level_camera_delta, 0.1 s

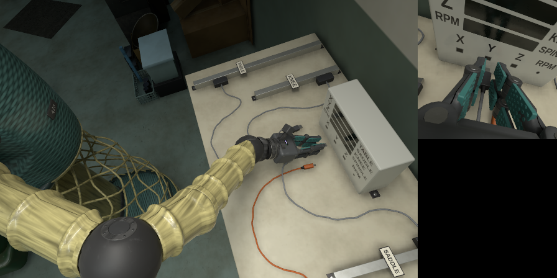R 176 818 405, 88 43 20, 23 -1 -97, 17. Camera 891, -17 86 49, 98 20 0

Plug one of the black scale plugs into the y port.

R506499501500500500483
